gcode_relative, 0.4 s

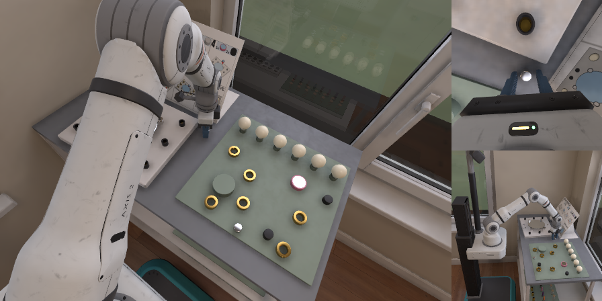R 637 210 16, 1 0 -100, 84 55 1, 40. Base. Camera 205 -106 671, 50 26 -82, 56 -82 8

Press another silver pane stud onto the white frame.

G91 G1 X-0.6 Y-0.1 Z-2.6 A0.0 B0.0 C0.0 S0.0
